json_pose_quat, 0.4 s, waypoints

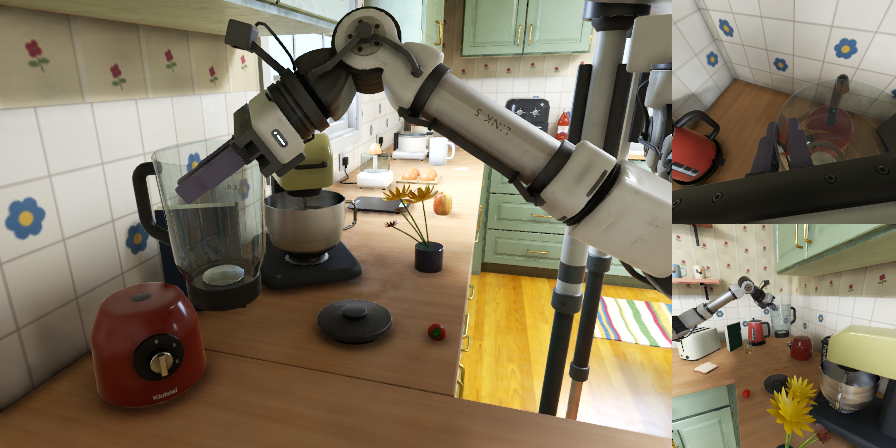R 848 -373 314, 60 -57 -56, -61 -78 14, 12. Camera 1101 37 419, -72 -62 -31, -64 76 -2
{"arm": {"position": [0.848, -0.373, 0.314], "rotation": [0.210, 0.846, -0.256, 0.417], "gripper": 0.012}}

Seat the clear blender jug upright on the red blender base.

{"arm": {"position": [0.871, -0.450, 0.306], "rotation": [0.187, 0.843, -0.272, 0.424], "gripper": 0.000}}
